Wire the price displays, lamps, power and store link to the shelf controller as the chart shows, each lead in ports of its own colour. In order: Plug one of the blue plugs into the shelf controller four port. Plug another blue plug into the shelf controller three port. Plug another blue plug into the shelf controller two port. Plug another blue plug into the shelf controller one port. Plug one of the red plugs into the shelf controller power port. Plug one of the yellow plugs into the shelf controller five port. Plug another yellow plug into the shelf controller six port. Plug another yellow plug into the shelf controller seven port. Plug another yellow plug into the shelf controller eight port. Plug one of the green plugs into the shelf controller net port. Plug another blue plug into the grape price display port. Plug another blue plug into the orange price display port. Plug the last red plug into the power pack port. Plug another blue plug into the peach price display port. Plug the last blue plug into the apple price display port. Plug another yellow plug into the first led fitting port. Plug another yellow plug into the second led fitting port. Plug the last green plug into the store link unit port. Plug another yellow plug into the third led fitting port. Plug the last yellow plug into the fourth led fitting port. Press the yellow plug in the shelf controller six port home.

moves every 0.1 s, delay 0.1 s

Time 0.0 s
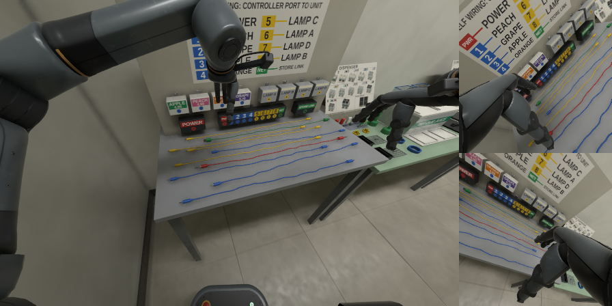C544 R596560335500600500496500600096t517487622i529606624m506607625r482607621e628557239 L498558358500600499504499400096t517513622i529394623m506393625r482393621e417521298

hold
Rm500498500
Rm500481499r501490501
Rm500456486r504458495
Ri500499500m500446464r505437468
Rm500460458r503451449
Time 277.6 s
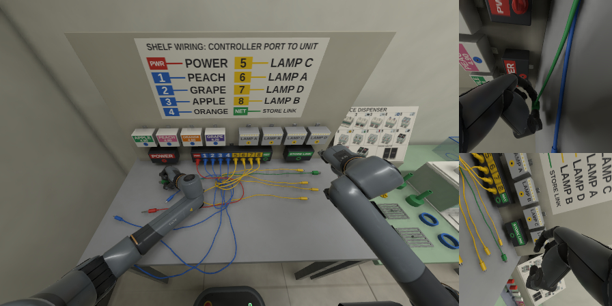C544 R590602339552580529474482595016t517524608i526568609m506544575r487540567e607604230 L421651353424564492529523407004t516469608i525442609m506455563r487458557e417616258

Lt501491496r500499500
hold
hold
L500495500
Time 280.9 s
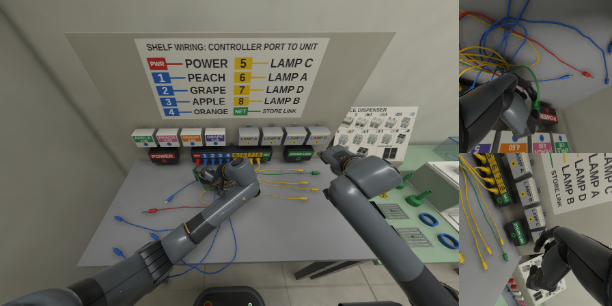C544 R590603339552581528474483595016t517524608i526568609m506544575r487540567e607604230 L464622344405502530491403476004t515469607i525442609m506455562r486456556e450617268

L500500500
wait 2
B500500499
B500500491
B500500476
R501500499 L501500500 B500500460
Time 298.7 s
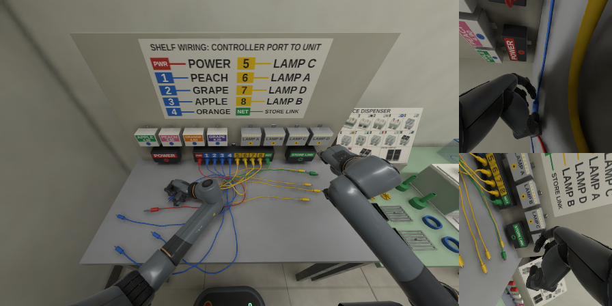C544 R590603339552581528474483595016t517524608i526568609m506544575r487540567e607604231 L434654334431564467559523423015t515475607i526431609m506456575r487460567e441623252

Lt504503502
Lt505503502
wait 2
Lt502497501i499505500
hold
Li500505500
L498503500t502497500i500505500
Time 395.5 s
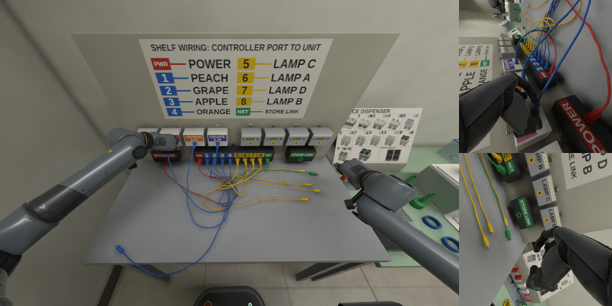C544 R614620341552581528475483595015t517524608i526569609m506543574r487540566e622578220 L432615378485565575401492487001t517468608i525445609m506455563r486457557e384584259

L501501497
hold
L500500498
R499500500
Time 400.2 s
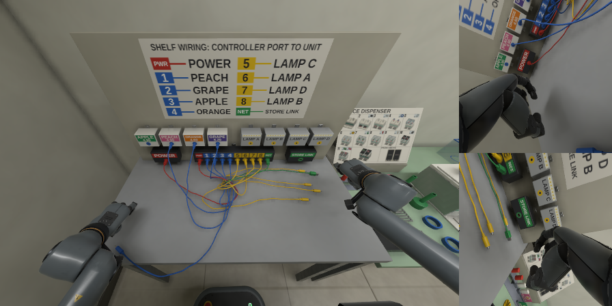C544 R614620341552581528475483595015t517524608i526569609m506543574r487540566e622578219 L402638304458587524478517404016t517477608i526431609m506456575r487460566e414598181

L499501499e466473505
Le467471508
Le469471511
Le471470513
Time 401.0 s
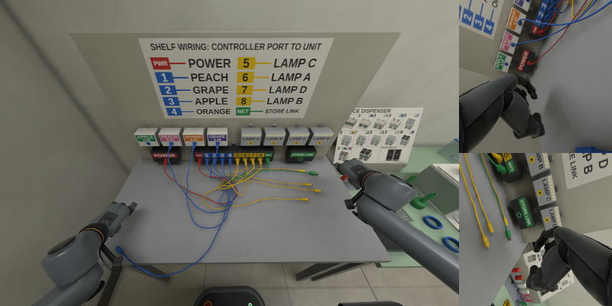C544 R614620341552581528475483595015t517524608i526569609m506543574r487540566e622578219 L402638304458587525478517404016t517477608i526431609m506456575r487460566e387573189

L500501499e481467524
L500500500500499500500e483467526
L500500500e486469529
Le488467529
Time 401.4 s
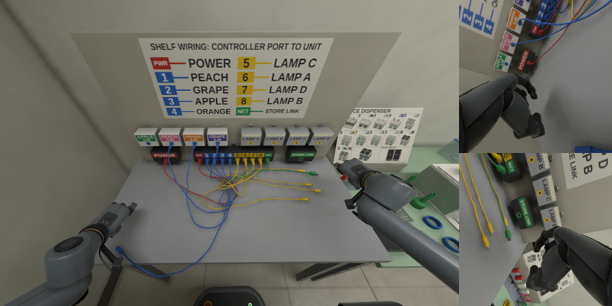C544 R614620341552581528475483595015t517524608i526569609m506543574r487540566e622578219 L402638304458587525479517404016t517477608i526431609m506456575r487460566e379558199

L500501499e492470529
L500502496500500502500e497486516
L499505491501499504500e500500504
L499507485503497507500e500508498
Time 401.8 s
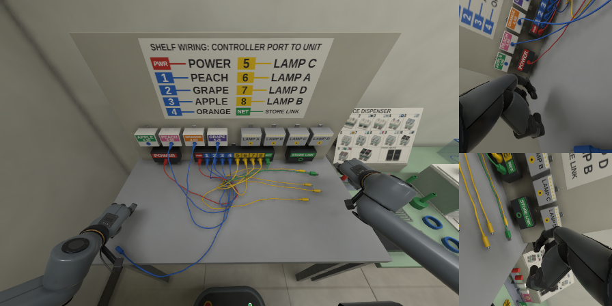C544 R614620341552581528475483595015t517524608i526569609m506543574r487540566e622578219 L402639303457587525479517404016t517477608i526431609m506456575r487460566e375547210

L498510480504496509500e500511500
L498512479505497510500e501517494
L498513479505497511500e504523485
L498513478504496511500e507528481
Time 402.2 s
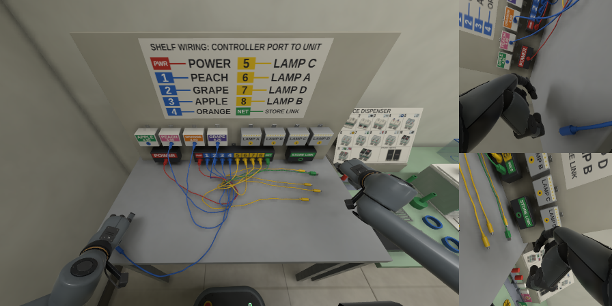C544 R614619341552581528475483595015t517524608i526569609m506543574r487540566e622578219 L402642295445579527481519404016t517477608i526431609m506456575r487460566e375552208

L499512478504496510500e508525481
L499514481504497508500
L499515486503498507500
L500515492502498504500
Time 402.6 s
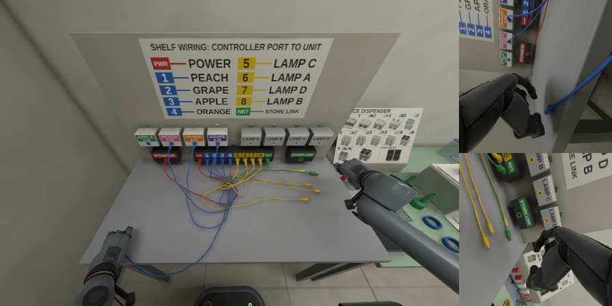C544 R614620341552581528475483595015t517524608i526569609m506543574r487540566e622578219 L401648286432568528483523404016t517477608i526431609m506456575r487460566e379564201

L500514495501499502500
L500511498
L500507499
L499505500t502500500
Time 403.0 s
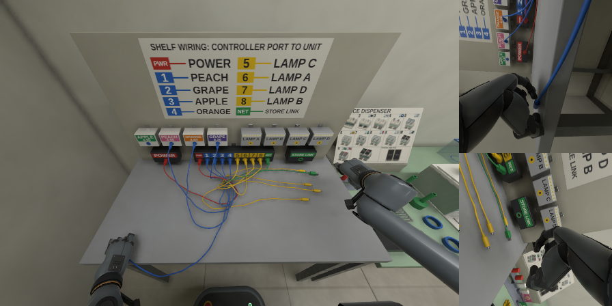C544 R614620341552581528475483595015t517524608i526569609m506543574r487540566e622578219 L401653283429564529483524404016t516476607i526431609m506456575r487460566e382571198

Lt504501501
Lt505501501
Lt506501502
hold
Lt507501502
Lt507501502
Lt508501502
Lt505498501i500503500
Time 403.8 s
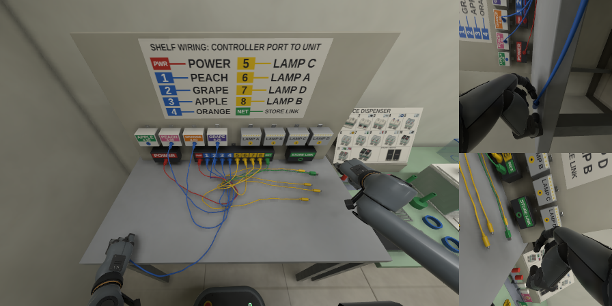C544 R614620341552581528475483595015t517524608i526569609m506543574r487540566e622578220 L401654283429564529483523404015t515475607i526431609m506456575r487460566e381571198

Lt503496501i499505500
Lt503496500i500505500
Li500505500
Lt503498500i500505500
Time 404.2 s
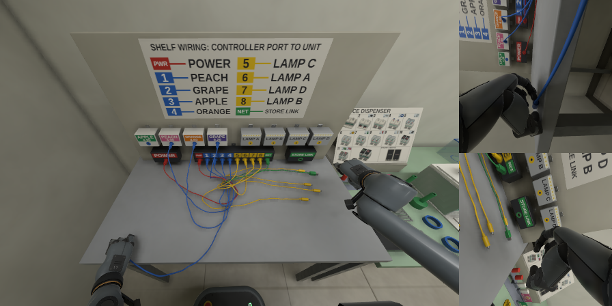C544 R614620341552581528475483595015t517524608i526569609m506543574r487540566e622578220 L401654283429564529483524404010t515472607i526435609m506456575r487460566e382571198

Lt502498501i499505500
Lt502498501i500505500
Lt502497501i500505500
Lt502497500i500505500
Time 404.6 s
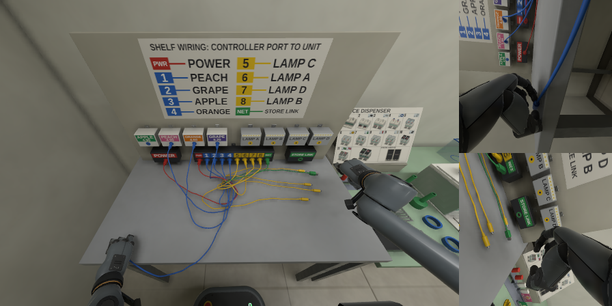C544 R614620341552581528475483595015t517524608i526569609m506543574r487540566e622578219 L401654283429564529483524405006t516470608i525439609m506456575r487460566e382571198

Lt502497500i500505500
Lt501497500i499505500
Lt501496500i500506500
R498499501 Lt501497498i500505497
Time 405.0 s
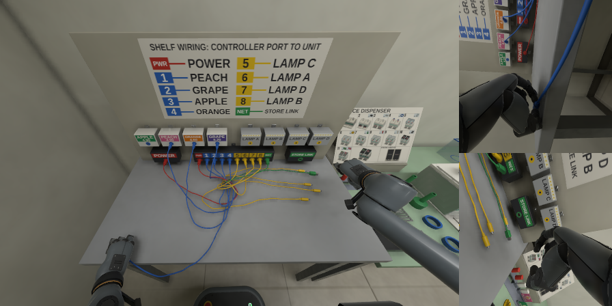C544 R614620341552581528475483595015t517524608i526569609m506543574r487540566e622578219 L401654284429564529483525405002t517467608i525441610m506456575r487460566e381571198

Lt502490494i499512493m500500497r500500498
Lt503483490i499518487r500500497
Lt503482490i498519487m500500497r500500497
L498504498m500500497r500500497
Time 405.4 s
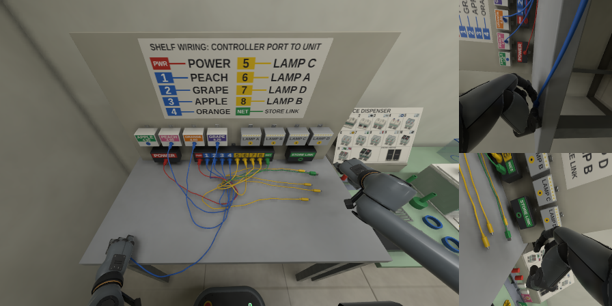C544 R613620341552581528475483595015t517524608i526569609m506543574r487540566e622578220 L401654284429564529483525405000t516465606i525442609m506456572r487459564e382571198

R500500499 L498501498m500500497r500500497
L498497498m500500497r500500497
L498493499i498520487m500500497r500500497
L500490500t506484492i499518488m500500497
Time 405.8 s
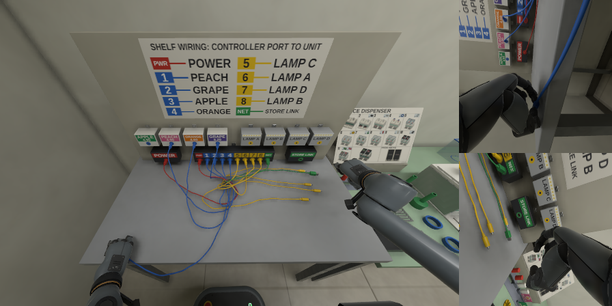C544 R614620341552581528475483595015t517524608i526569609m506543574r487540566e622578219 L401653283429564529483524404000t515465606i525442609m506456568r487459560e382570198

Lt505489495i499514491m500500497r500499497
Lt504493497i499510493m500500497
Lr500499498
Lm500499498r500499499
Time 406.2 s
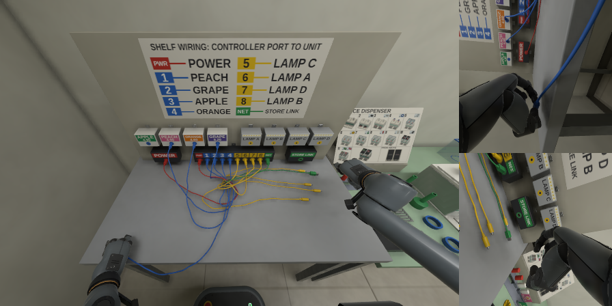C544 R614620341552581528475483595015t517524608i526569609m506543574r487540566e622578219 L401651283429564529483524404000t516465607i525443609m506456564r487458557e381568198

Lr500499499
L500499500
hold
L500500500
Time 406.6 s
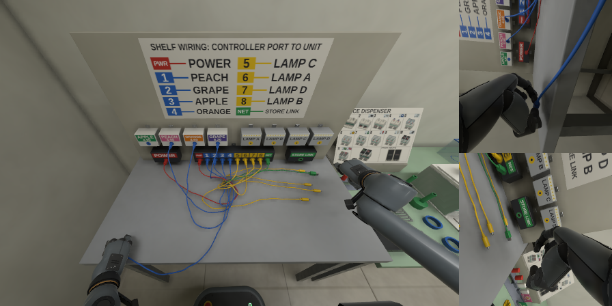C544 R614620341552581528475483595015t517524608i526569609m506543574r487540566e622578219 L401650283429564529483524404000t516466607i525443609m506455563r486457556e381568198

L500500502
L500496507
L500491514
L500486524e496502512
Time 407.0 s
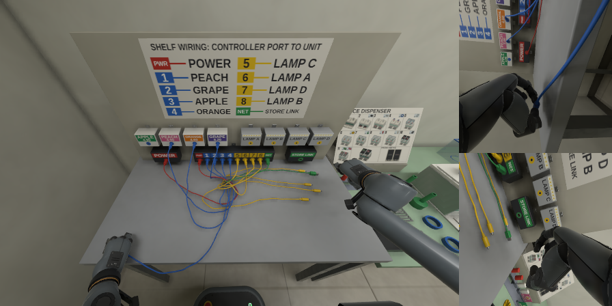C544 R614620341552581528475483595015t517524608i526569609m506543574r487540566e622578219 L401649285429564529483524404000t516466607i525443609m506455563r486457556e381568198

L500481533
L500479536
L500479536499500500500
L500478536498501500500
